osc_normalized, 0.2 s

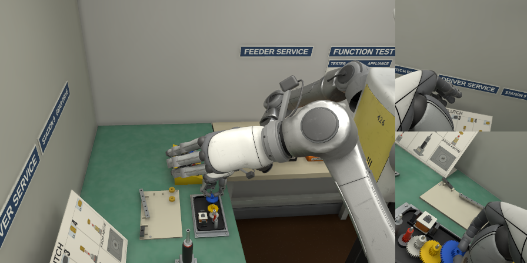R 532 -146 861, 7 5 -100, 99 13 8, 0, tips 18 39 123, 19 62 124, 7 48 73, -11 45 65. L 587 265 1394, 34 -66 -67, -90 -43 -3, 104, tips 9 10 133, 25 -112 135, 7 -113 135, -11 -113 131. Camera 600 762 1776, 0 -83 -56, -100 -2 4

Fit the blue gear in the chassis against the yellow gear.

[-0.003, -0.002, -0.020, 0.000, 0.000, 0.000, 1.00, -0.007, 0.001, -0.002, 0.000, 0.000, 0.000, 0.000, 0.000, 0.000, 0.000, 0.000, 0.000, 0.002, 0.001, -0.001, 0.000, 0.000, 0.000, -1.00, 0.000, 0.000, 0.000, 0.000, 0.000, 0.000, 0.000, 0.000, 0.000, 0.000, 0.000, 0.000]
